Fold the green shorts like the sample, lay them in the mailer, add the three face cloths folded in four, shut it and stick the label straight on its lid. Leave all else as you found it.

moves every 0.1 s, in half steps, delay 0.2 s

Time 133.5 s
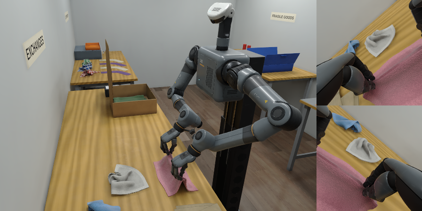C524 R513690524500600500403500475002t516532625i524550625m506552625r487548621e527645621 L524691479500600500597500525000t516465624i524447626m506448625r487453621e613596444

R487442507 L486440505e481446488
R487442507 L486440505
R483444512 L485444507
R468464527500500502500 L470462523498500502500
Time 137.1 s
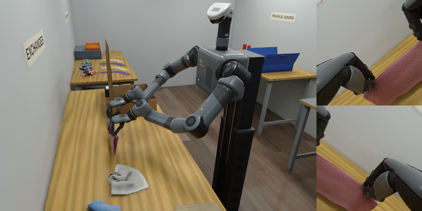C524 R426674589467594491409466476002t516534624i524551625m506553626r487548621e521619666 L438674544467594495593534514000t516463624i524446626m506447626r487452621e542632486

hold
hold
hold
hold
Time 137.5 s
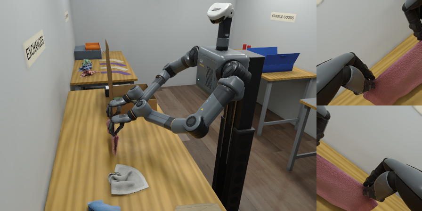C524 R426674589467594491409466476002t516534624i524551625m506553626r487548621e521619666 L438674544467594495593534514000t516463624i524446626m506447626r487452621e542632486

hold
hold
hold
hold
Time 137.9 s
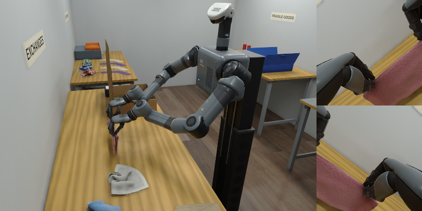C524 R426673589467594491409466476002t516534624i524551625m506553626r487548621e521619666 L438674544467594495593534514000t516463624i524446626m506447626r487452621e542632486

hold
hold
hold
hold
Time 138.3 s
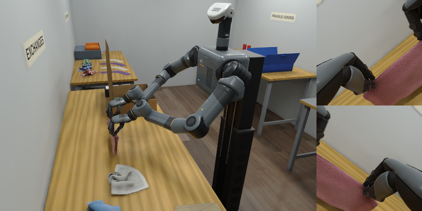C524 R426673589467594491409466476002t516534624i524551625m506553626r487548621e521619666 L438674544467594495593534514000t516463624i524446626m506447626r487452621e542632486

hold
hold
hold
hold
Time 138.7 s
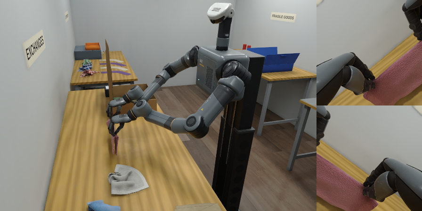C524 R426674589467594491409466476002t516534624i524551625m506553626r487548621e521619666 L438674544467594495593534514000t516463624i524446626m506447626r487452621e542632486

hold
hold
hold
hold
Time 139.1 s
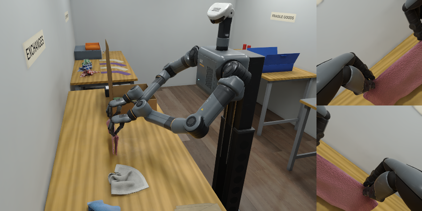C524 R426673589467594491409466476002t516534624i524551625m506553626r487548621e521619666 L438674544467594495593534514000t516463624i524446626m506447626r487452621e542632486

hold
R506514503 L508510497e502498496
R515524507 L514520499
R517528506 L516524501
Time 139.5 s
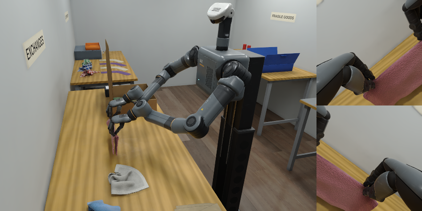C524 R427674589467594491409466476002t516534624i524551625m506553626r487548621e522619666 L439675544467594495593534514000t516463624i524446626m506447626r487452621e543632486

R517528508 L520526502
R525524510 L526522502498500502500
R531520511500500502500e523506514 L530518503
R533518513500500504500e525506514 L535516505500498504500
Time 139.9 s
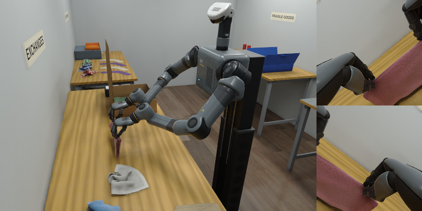C524 R431680590467594491409466476002t516534624i524551625m506553626r487548621e525622667 L443680546466594495593534514000t516463624i524446626m506447626r487452621e545634486

R535520513e527508514 L535516505
R535518511498502502500e529508511 L535516505498500502500
R533518511498502504500 L535518505498500502500
R533524511 L532522503498500504500
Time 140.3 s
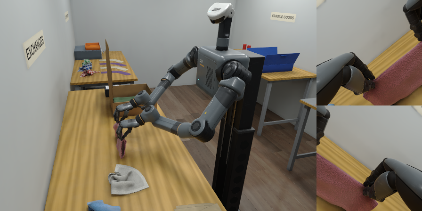C524 R438683592465593491410463477002t516534624i524551625m506553626r487548621e531624670 L450683547464593495592536514000t516463624i524446626m506447626r487452621e550637485

R533530511500500504500 L532526503498500504500
R531530511498500504500 L532528503498500504500
R531530511498500504500 L533530505498500504500e516510497
R533532511498500504500 L533530505498498504500e516508499
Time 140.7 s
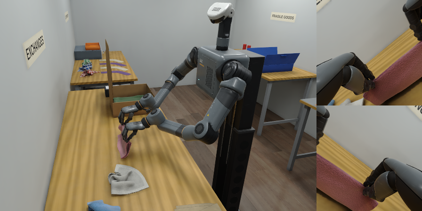C524 R445688594462592490411460477002t516534624i524551625m506553626r487548621e538627671 L457688549461592494591539513000t516463624i524446626m506447626r487452621e555640485

R533532511498500504500 L532528503498498504500e518510500
R531532509498500504500 L532530503498500504500
R533532509500500504500 L532530503498500504500
R533530511500500504500e530508501 L533528505498500504500
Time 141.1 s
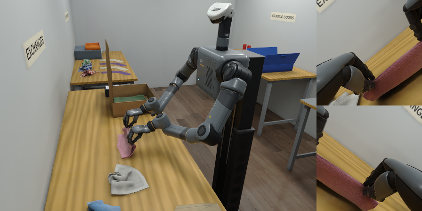C524 R452694596458590489413457478002t516534624i524551625m506553626r487548621e546630671 L464694551458591494590543513000t516463624i524446626m506447626r487452621e558642485

R535528511498500504500e528506503 L535526505498500504500
R535528513498500504500e530506501 L535526505499500506500
R535530513498500504500 L535526505
R535530511 L535526505500498504500
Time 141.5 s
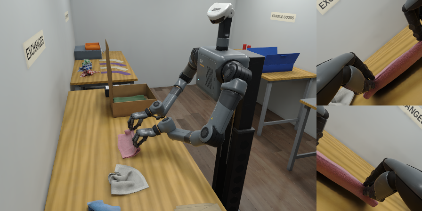C524 R459699598455589488414454478002t516534624i524551625m506553626r487548621e552632671 L471700553454589493588546513000t516463624i524446626m506447626r487452621e562644486

R535530511498500502500 L535528505498498504500
R535528511498500504500 L535528505498500504500
R533526511500500504500 L532524503498500504500
R523518508 L522514500
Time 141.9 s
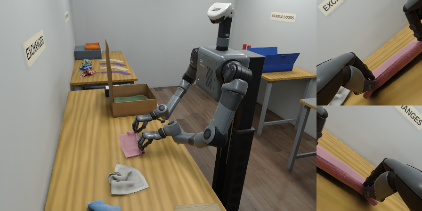C524 R466705599452587487416451478002t516534624i524552625m506554627r487548621e558633671 L478705555452587493586549513000t516463624i524446626m506447626r487452621e566646487

R510510503 L508506497
Li498526488
hold
Rt505537483
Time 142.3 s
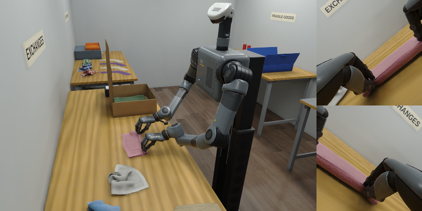C524 R468707600451587488416450478002t516534624i524552625m506554627r487548621e559633671 L480707555451587493586550513000t516463624i524446626m506447626r487452621e567647488

Rt504527489i499485494m500492495r500505501 Lt504475488i499516493m500506495r500495501
R502502502t501507497i500503499m500505498r499510500 Lt502495497i500499498m500494499r499486501
Rt501493499i501514499m500513498r498522502 L501502494t501510500i501488499m500485500r498483500
Rt501490500i502516499m500512498r499516500 Lt501513500i501486499m500487499r499489499
Rt500489500i501515499m500510499 L502500498t500514501i501487499m500491499r499492499
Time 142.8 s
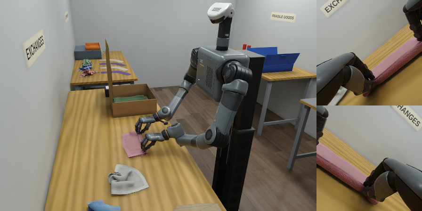C524 R468707600451587488416450478005t516535623i524555626m506558626r487555621e559633671 L480707555451587493586550513003t517463623i524443626m506442625r487443622e567647488

Rt500495500i501506500m500504500 Lt500506500i501495499m500497499
Ri500501500
Ri500498500 Lt500499500i500501500m500501500
R502500500m500499500
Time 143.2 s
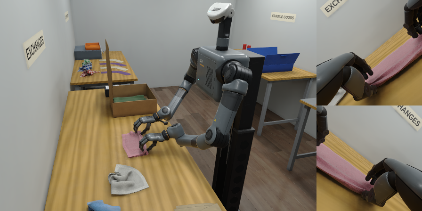C524 R469707600452587488416450478028t517525623i526569624m506569624r486568621e559633671 L481707555451587492586550513028t517475623i526431624m506431624r486432621e568647488

hold
R502500500 L502500500
R502500500
L502498500
R504498502 L504498502
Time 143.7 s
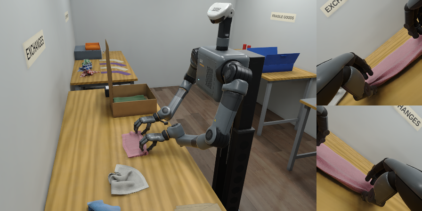C524 R469707600452587488416450478027t517525623i525568624m506568624r486568621e560633671 L481707555451587492586550513026t517475624i526431624m506432624r486432621e568647488

R513496505500500498500 L512496503e500498496
R523494506 L523494506502500496500
R527492508502500496500 L525492508
R525488506501500494500 L527490506502500496500
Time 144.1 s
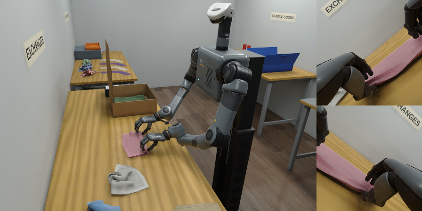C524 R472706601453587488416451478026t517525623i525568624m506568624r486568621e561632672 L484706555452587493586548513026t517475624i526431624m506432624r486432621e568647487

R514478503501506490500 L523478492501500490500
R504464500503510486500 L520464478502498482500
R504458498504512482500 L519458470504496480500
R504458498504512480500e481482516 L519458470502496482500
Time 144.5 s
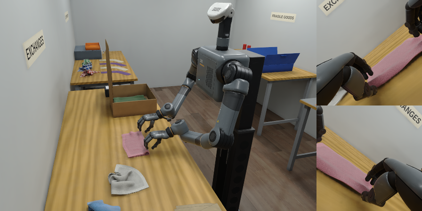C524 R475702602459591490411458481026t517525623i525568624m506568624r486568621e564629675 L489701554459591494590541514026t517475624i526431624m506432624r486432621e572646482

R504458498504512480500 L518458472502496482500e509486469
R504462500504510482500 L516462474502496482500
R502478500503506490500 L510478483501498488500
L503492494
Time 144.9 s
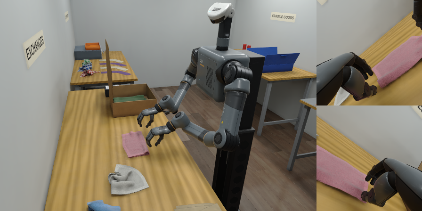C524 R477693602473596496405473488026t517525623i525568624m506568624r486568621e560625678 L493693547473596495594528518026t517475624i526431624m506432624r486432621e575643476

hold
L500500502
hold
hold
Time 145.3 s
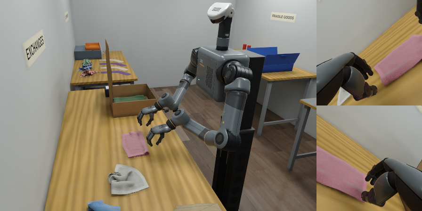C524 R477692602474597497404474489026t517525623i525568624m506568624r486568621e560625678 L494692547475597495595526518026t517475624i526431624m506432624r486432621e576643475

hold
L502502502
hold
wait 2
R493500491500512496500t500494500i501507500m500507500r499507500 L502496478502500498500t500506500i501494500m500493500r499493500
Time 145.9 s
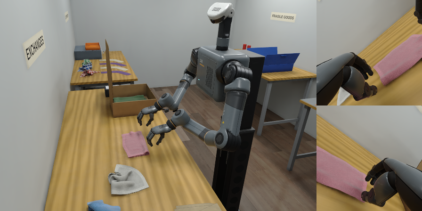C524 R477692602474596497404474489026t517525623i525568624m506568624r486568621e560625678 L494692547475597495595526518026t517475624i526431624m506432624r486432621e576643475

R486500481499524492500t500488500i501512500m500513500r499511500 L504490457502498496500t500507500
R484500475499528492500t500487500i501513500m500514500r499511500 L505488449502496496500
R484498477499528492500r499509499 L505488449502496496500e513478465
R484498479499528490500 L506490451502498496500
